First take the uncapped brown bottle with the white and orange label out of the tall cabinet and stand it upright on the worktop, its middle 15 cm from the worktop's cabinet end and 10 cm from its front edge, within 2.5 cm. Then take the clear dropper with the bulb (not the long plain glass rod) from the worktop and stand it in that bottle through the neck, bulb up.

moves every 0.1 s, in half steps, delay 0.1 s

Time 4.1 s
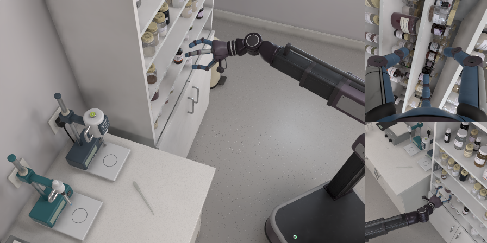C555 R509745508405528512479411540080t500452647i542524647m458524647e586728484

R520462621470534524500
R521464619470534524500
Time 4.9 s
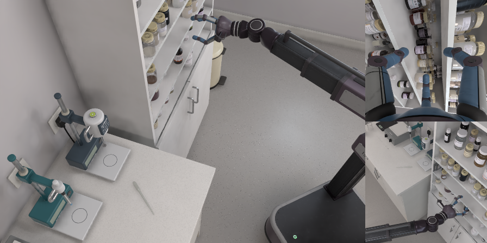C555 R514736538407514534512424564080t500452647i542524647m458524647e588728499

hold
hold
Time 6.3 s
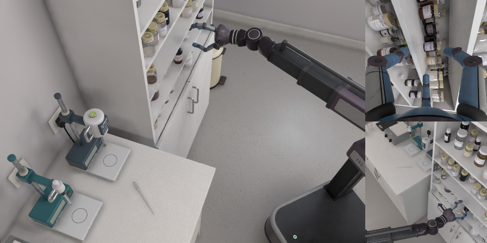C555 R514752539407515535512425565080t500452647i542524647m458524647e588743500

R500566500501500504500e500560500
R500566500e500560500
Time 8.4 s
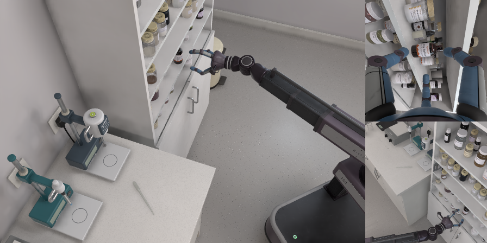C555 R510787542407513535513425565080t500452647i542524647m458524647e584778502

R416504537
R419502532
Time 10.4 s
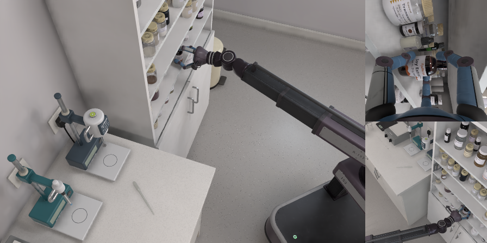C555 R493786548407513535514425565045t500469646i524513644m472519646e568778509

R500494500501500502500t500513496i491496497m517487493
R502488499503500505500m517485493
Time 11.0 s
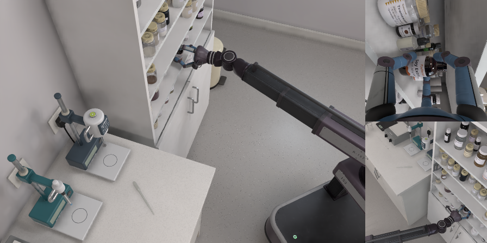C555 R493784548407509535517425564044t500469646i522512644m471518646e569778509

R501496498t500511496i493500498m514486494
Rt500511497m513486495
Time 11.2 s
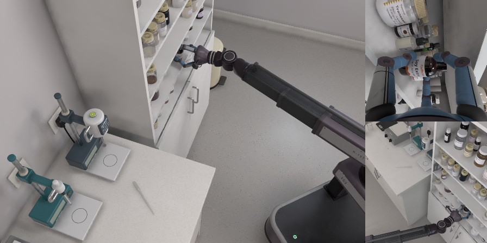C555 R494783548407508535517424563044t500469646i522512644m471518646e569778509

Rt500510497i494501499
hold
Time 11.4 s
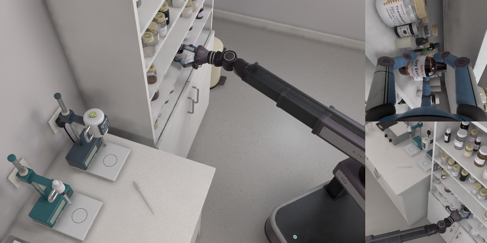C555 R494783548407508535517424563044t500469646i522513644m470517647e569778509

R507500498i496501499m513487494
R521500492t500509497i497502499m512487495
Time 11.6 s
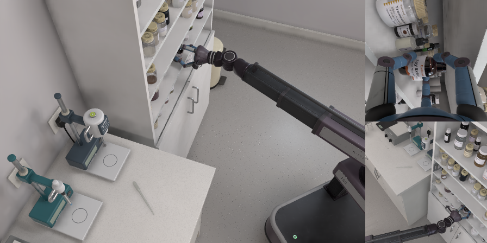C555 R494783548407508535517424563044t500469646i522513645m470517647e569778509

R541500483t500508498i499502500m511488496
R560498474
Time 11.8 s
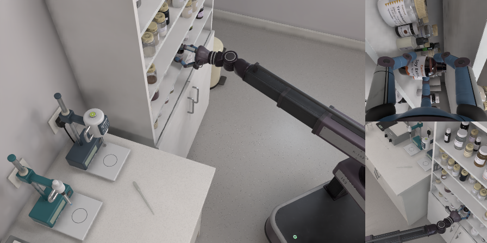C555 R496784547407508535517424563045t500469646i522514645m469517647e571778508

R578498461500496500500t499509497m512488495
R595498447500492500500t499509497i499502500m511488495
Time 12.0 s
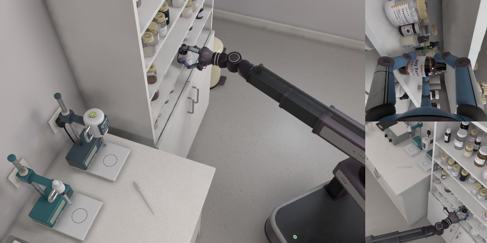C555 R502783544407508534517424563045t500469646i522514645m469517647e577778505

R594500424500486500500
R573500396500480500500
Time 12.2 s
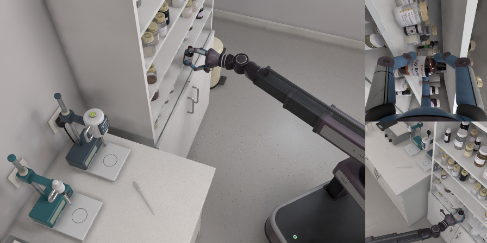C555 R510783539406508532515424564046t500469646i522514645m469517647e585778501

R544502373501476498500
R518502361501472498500
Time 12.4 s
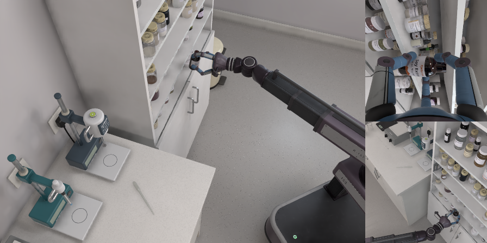C555 R514783529404508526511424565046t500469646i522515645m469517647e591778495

R503502357501472498500
R491502355498470499500i499501500m512488495
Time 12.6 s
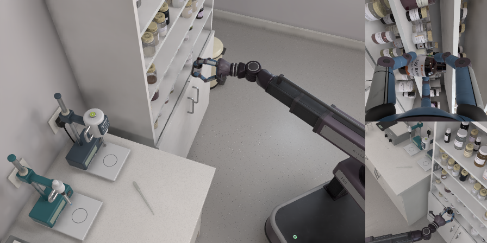C555 R515784518402509518505424565046t500469646i522515645m469517647e593778489

R484502357498472499500
R480502358499472498500
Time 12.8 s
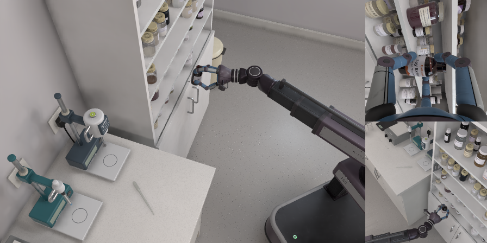C555 R514784506401509510500425566046t500469646i522515645m469517647e593778482

R478502358501472498500
R476502357501470498500
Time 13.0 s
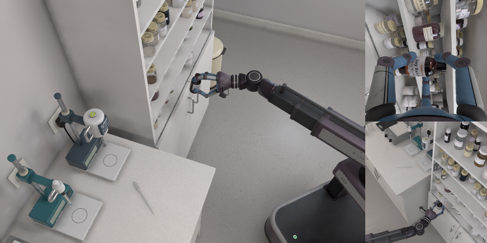C555 R512784494401510503495425566046t500469646i522515645m469517647e592778476

R476502357501470498500
R476504357501470498500
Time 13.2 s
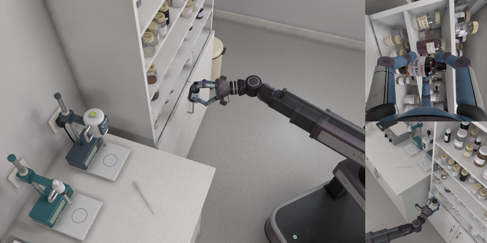C555 R510784482401510495489425565046t500469646i522515645m469517647e591778470

R476504357501470498500
R476504357501470498500
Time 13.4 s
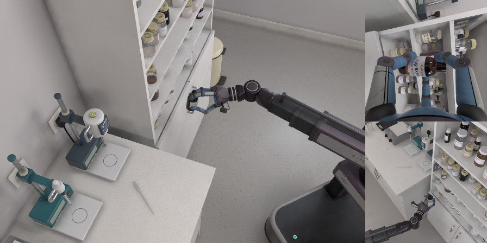C555 R508785470401511487483425564046t500469646i522515645m469517647e589778464

R475506359501470496500
R475506359501470496500
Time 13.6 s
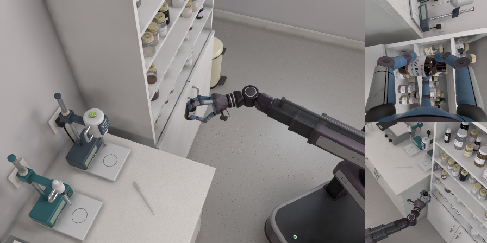C555 R506785459403511479478425562046t500469646i522515645m469517647e587778458

R476506357501470496500
R476506357501468496500
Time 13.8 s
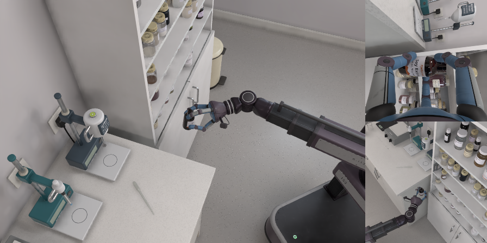C555 R504786447405512471472425560046t500469646i522515645m469517647e584778453

R476508357501468496500
R475508359501468496500
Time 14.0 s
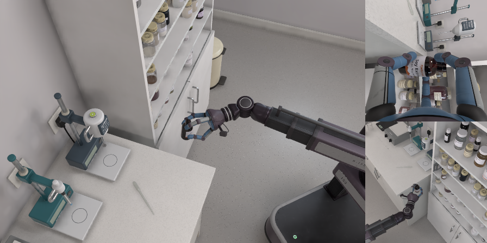C555 R502786435408513463466425557046t500469646i522515645m469517647e581778447

R475508359501468496500
R475508359501468496500
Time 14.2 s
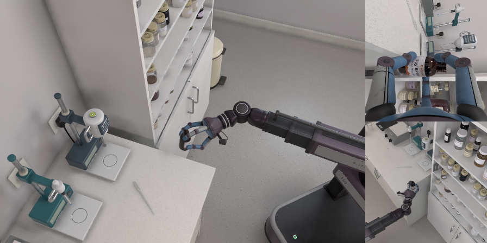C555 R500787424412514455461425553046t500469646i522515645m469517647e577778441

R473508358503468497500
R473510358503468497500
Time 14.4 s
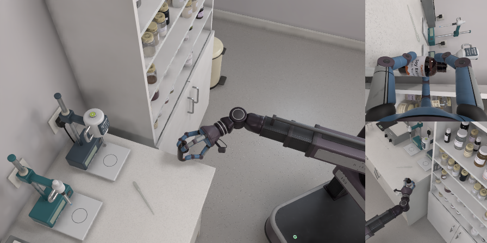C555 R499788412416516447455425549046t500469646i522515645m469517647e573778436

R475510365503470497500
R478508377503472497500t499509497i499500500
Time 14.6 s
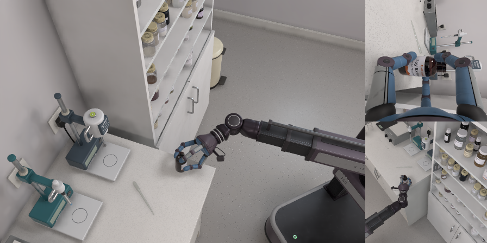C555 R496789400421517441451425544046t500469646i522515645m469517647e569778430

R483506397503476497500
R485504416501480498500
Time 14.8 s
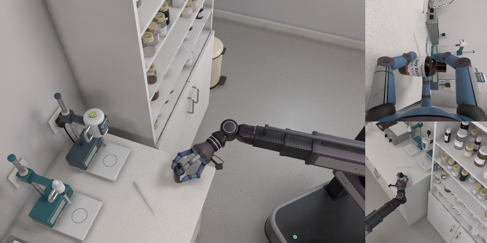C555 R495789391426518435447425540046t500469646i523514645m469517647e565778425

R489504440501486498500
R492502458501490498500
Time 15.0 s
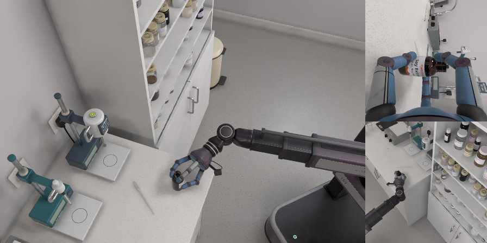C555 R494790385429519432445425537046t500469646i523514645m469517647e562778422

R495502475
R498500487
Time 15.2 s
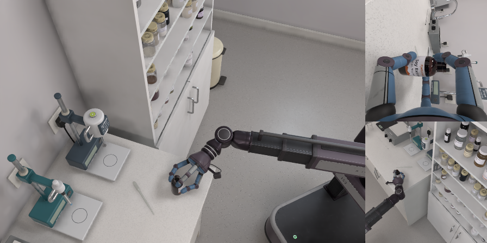C555 R494790383431519430444426536046t500469646i523514645m469517647e561778420

hold
hold
